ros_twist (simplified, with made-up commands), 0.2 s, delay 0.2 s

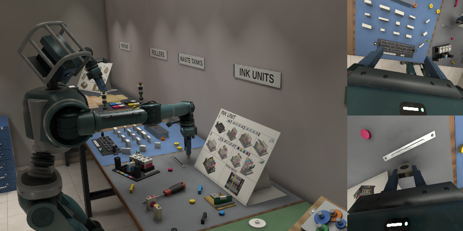R 600 -57 65, 0 1 -100, 23 97 1, 37. L 316 387 319, 33 -16 -93, -2 -99 16, 110. Base. Camera -112 -1585 703, 38 89 -27, 92 -40 -4

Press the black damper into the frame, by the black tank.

right_twist: {linear: {x: -0.209, y: 0.040, z: 0.081}, angular: {x: 0.02, y: 0.02, z: -0.69}}
right_gripper: {position: 0.025}
left_twist: {linear: {x: 0.000, y: 0.000, z: 0.000}, angular: {x: 0.00, y: 0.00, z: 0.00}}
left_gripper: {position: 0.110}
cmd_vel: {linear: {x: 0.000, y: 0.000}, angular: {z: 0.00}}
